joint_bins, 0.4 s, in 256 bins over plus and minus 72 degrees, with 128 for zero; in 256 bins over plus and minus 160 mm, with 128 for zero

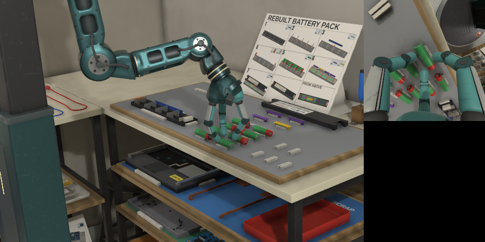R joints 22 -1 100 -26 -69 -139, 379 -172 48, -3 0 -100, -49 87 2, 36, tips 0 -26 152, 23 13 153, -23 13 153. Torso joints 822. Base. Camera -549 -1343 594, 53 79 -32, 81 -58 -6

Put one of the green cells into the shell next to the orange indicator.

128 128 123 127 132 131 62 128 128 128 128 128 128 128 128 128 128 128 128 128
